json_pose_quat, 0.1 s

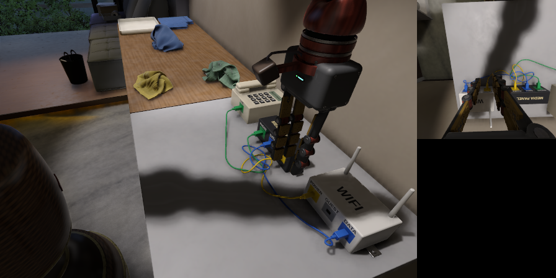R 540 -508 890, 0 0 -100, 37 93 0, 30. Camera 227 -643 1175, 51 58 -63, 76 -65 1
{"arm": {"position": [0.540, -0.508, 0.890], "rotation": [0.001, 0.189, 0.982, 0.000], "gripper": 0.030}}

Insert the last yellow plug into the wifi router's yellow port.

{"done": true}
